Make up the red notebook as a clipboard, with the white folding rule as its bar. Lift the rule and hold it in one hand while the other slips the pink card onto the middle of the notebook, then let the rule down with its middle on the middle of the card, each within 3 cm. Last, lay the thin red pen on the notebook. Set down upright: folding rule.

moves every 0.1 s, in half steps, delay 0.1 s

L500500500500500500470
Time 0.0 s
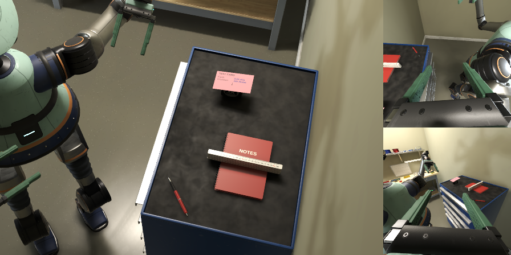C557 R406797411568516572568523430080e327845386 L460808512475554420403484519080e446837583

L507504495500496500500
L518510486502490500500
L535522474504482500500
L555532460506472501500
L566540451506466499500
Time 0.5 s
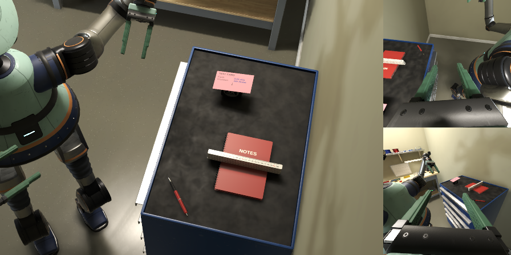C557 R406797412568516572568523430080e327845386 L467812507486557419402483505050e445837583

L568542447506462499500
L570542447508460499500
L572544447508460499500e506480503
L572542449506462499500e514478500
L572542449506462499500e520468498
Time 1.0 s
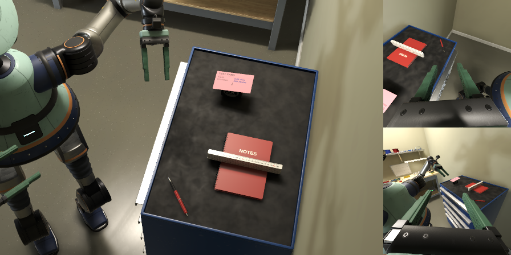C557 R406797411568516572568523430080e327845386 L486824493514562423406484470050e446832584

L570542451508460499500e529460495
L570542451508460501500e539458490
L570542451506460501500
L572544449506460499500
L570542451508462499500
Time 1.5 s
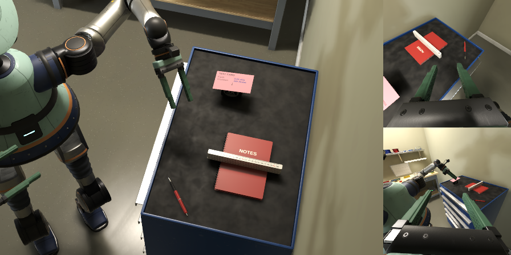C557 R406797412568516572568523430080e327845386 L505836480539567437422488438050e458820580

L570542451508462499500
L569542453506460499500
L569542453506460499500
L569542453508460499500
L567542455508460499500
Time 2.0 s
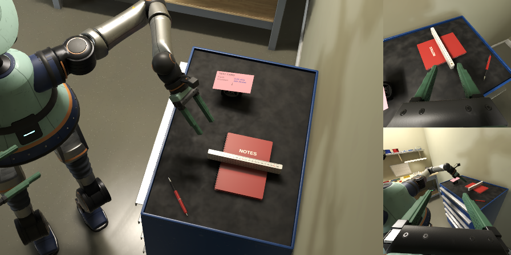C557 R406797411568516572568523430080e327845386 L522846468556570457445493417050e475816566

L565542455506462499500
L565540457506462499500
L552532465506468499500
L535522474504478498500
L520512486502488500500
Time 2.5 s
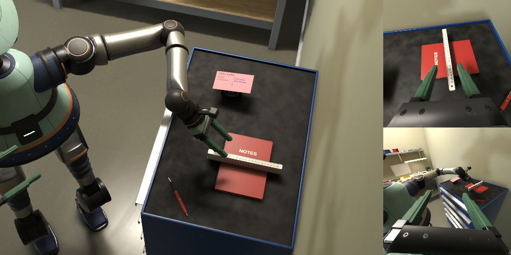C557 R406797411568516572568523430080e327845386 L538857457567572482476499403050e491821538

hold
L502502500
L500500500
hold
L506506497
L517516496
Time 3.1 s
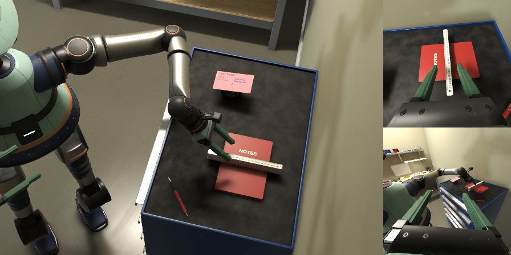C557 R406797411568516572568523430080e327845386 L539857456567572484478499402050e492821537

L529530493500500498500
L537538490
L537540490
L531534493e503502488
L523524494
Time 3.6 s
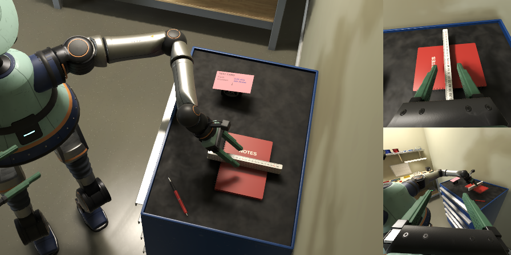C557 R406797411568516572568523430080e327845386 L548866454568572484478499402050e493823533

L515512496
L506508499
hold
hold
L500500500500500500460
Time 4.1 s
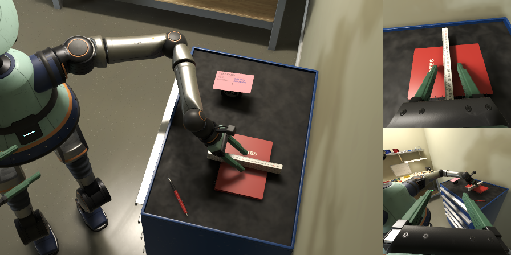C557 R406797411568516572568523430080e327845386 L550869453568572484478499402050e493823532

L500500500500500500460
L500500500500500500460
L500500500500500500461
hold
hold
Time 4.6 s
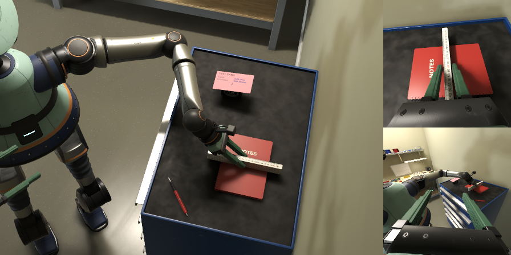C557 R406797411568516572568523430080e327845386 L550869453568572484478499403020e493823532

hold
hold
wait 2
R504502502498498502468 L500484500
R509504507494496501500 L496464500500502500500
R517506512488494503500 L478444498500512500500
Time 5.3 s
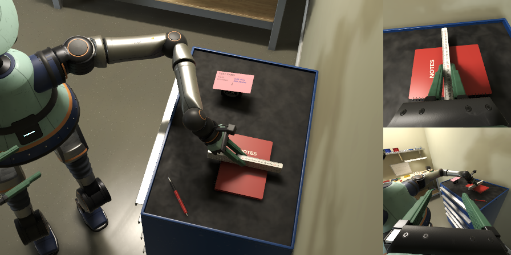C557 R407798412567518572569523431073e327845386 L550867453568572484478499403016e493823532

R522510517483490504500 L456436495500522500500
R528514519479488506500 L438446493500530498500
R532514520479488508500 L430464492500534498500
R532514522477488508500 L426474492500536500500
R532514522477486508500 L424474492500538500500
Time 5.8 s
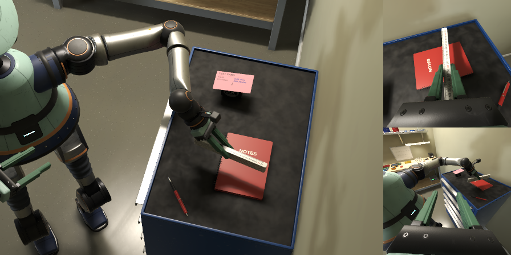C557 R415801417557535574575514436048e338836384 L534853451561571466452500413016e490819542

R534514522477486508500 L424472492500538500500
R534516520477488506500 L424472492500538500500
R532514520477488506500 L424474492500536502500
R532514520477486508500 L424474492500536500500
R532514520477486508500 L424474494500538500500
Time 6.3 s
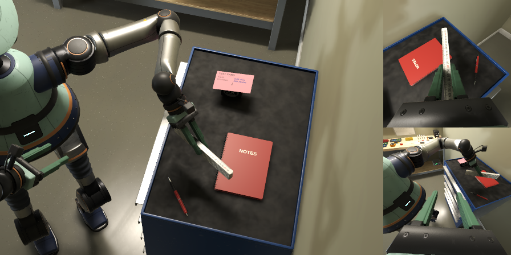C557 R423805423544555571583506444048e350826386 L513846449546571447424500434016e486817551

R532514520475488507500 L422474494500538500500
R528512517479490506500 L424474494500536500500
R527512515481490504500 L420472493500538500500
R521508510486492502500e517468510 L420474495500538500500
R511504507492496503500e502470502 L422474496500538500500
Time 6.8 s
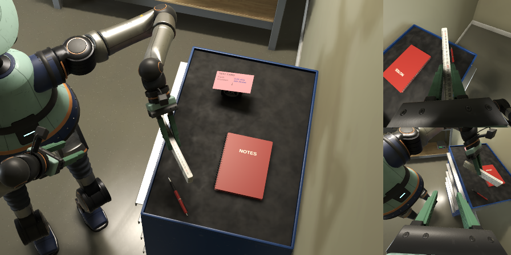C557 R431809427534569564588501452048e358818390 L494839448527571435408500462016e484817554

R504502502496498502500e498484500 L422472496500538500500
Re498498500 L422472496500538502500
L422474496500536502500
L424474496500536500500
L422472498500538500500
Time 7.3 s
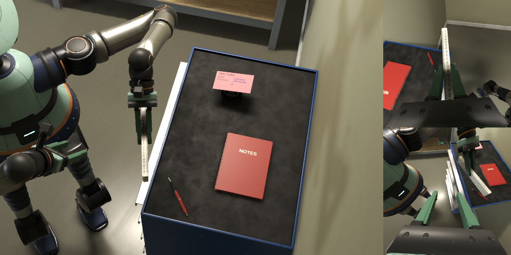C557 R431809428533571563588501453048e358814390 L471831446501571430400500499016e485816552

L422474500500538500500
L422474500500538500500
L422474500500538500500
L426474498500536500500e514486459
L430474498500534500500
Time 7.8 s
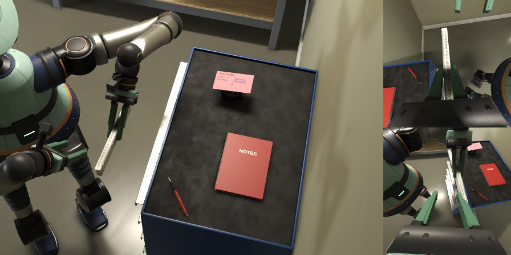C557 R431809428533571563588501453048e358814390 L451825446479572433405501531016e489815545

L446480500500526500500
L466488500500516502500
L484494500500508502500
hold
hold
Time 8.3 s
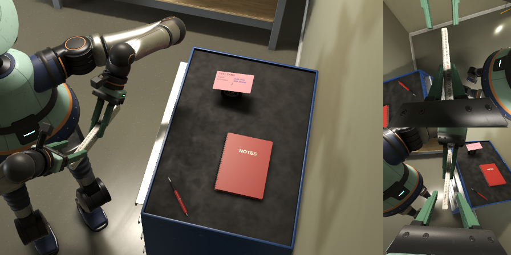C557 R431809428533571563588501453048e358814390 L441821446467572438412500547016e492812537

hold
R507510513
R513522526
R520534536502500498500
R524540541502498498500
R522538539
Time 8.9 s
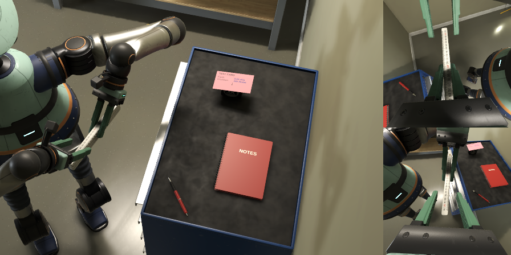C557 R434813432533570563588500453048e360817391 L441821446467572438412500547016e492812537

R519530532
R514522522
R507512511
R503504506
hold
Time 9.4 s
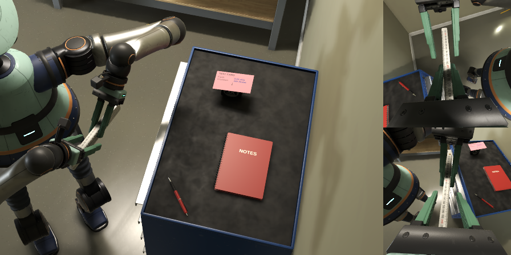C557 R438821440533570564589500454048e362822392 L441821446467572438412500547016e492812537

R500500500
R498500498500500500460
R498500498500500500460
R500500500500500500460
R500500500500500500462
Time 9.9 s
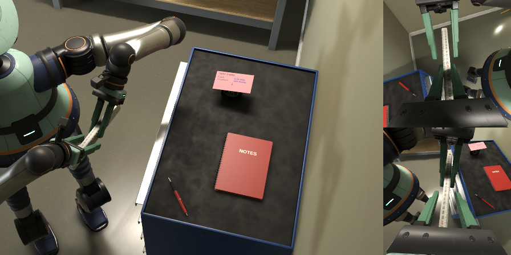C557 R438821440533570563589500454034e362822392 L441821446467572438412500547016e492813537

hold
hold
hold
hold
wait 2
L496500502500502500526
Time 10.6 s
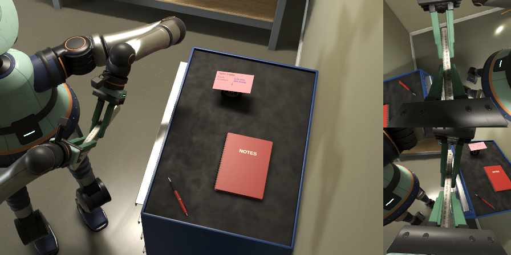C557 R438821440533570563589500454016e362822392 L441821446468572438411500546016e492812537

hold
hold
L500500500
hold
hold
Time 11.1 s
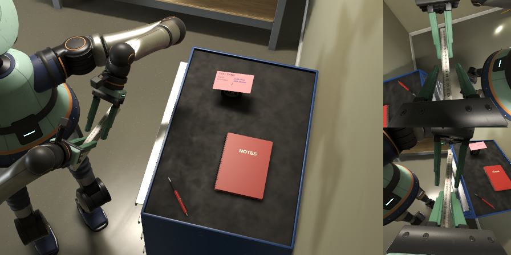C557 R438821440533570563589500454016e362822392 L441821446468572438411500546042e492812537

L502492502
L503476506
L508452515498500498500
L517428526499500494500
L534432542498496486500
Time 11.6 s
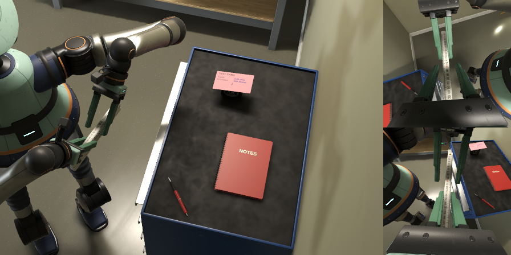C557 R438821440533570563589500454016e362822392 L442816447468571438411501547042e492811536

L554460560495494475500
L567484572491492469500
L568496574492490465500
L552500556495492471500
R500500500 L525500525
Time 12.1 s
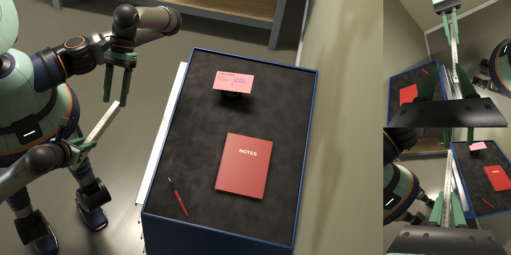C557 R438821440533570563589500454016e362822392 L458805465491573432412527539042e486813551

L506502503
hold
hold
Le505502492
hold
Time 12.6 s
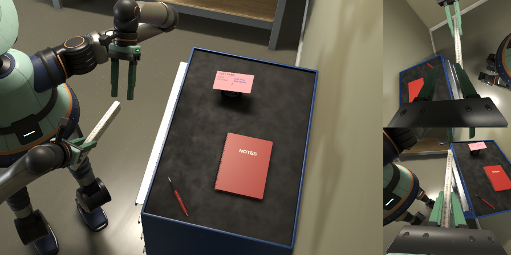C557 R438821440533570563589500454016e362822392 L459806467494573432413529539042e486814552

Le502500498
Le502498500
Le502500500
L500500500500500498500e502502498
Le502500496
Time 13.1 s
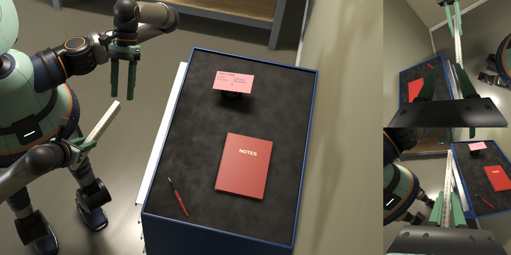C557 R438821440533570563589500454016e363822393 L459806467494573432413529539042e486814550

Le500504496
L502500502500500500512
L516500516497498494500e482502534
L533500534496494483500
L539500545494494477500
